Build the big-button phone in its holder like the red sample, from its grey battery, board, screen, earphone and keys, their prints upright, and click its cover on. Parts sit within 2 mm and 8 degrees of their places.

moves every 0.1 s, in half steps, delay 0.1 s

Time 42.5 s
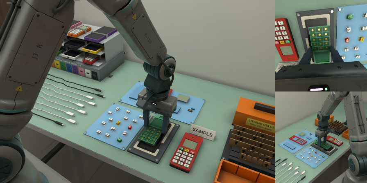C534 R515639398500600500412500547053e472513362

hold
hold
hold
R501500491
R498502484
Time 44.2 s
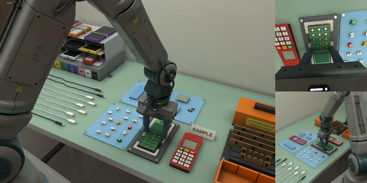C534 R515640395499600500412499547053e472513361

R497494499501500508500
R499498498
R500504500
R500504500
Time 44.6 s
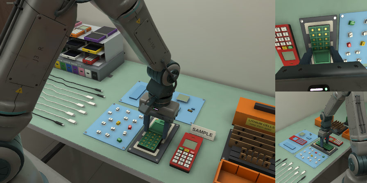C534 R515640395496600501412496547053e473514360

R503504501
R503504501501500496500
R501504502501500491500
R501504502500500494500
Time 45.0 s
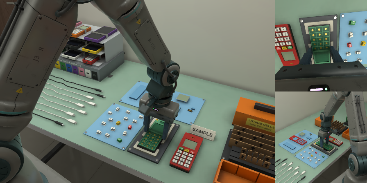C534 R515640395498600500412498547053e473513361

hold
hold
R500500500
hold
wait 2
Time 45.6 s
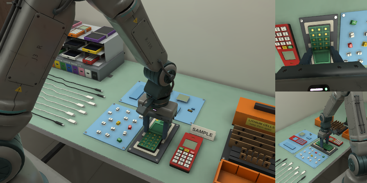C534 R515640395500600500412500547053e472513361

R500500500500500500505
hold
hold
hold
hold
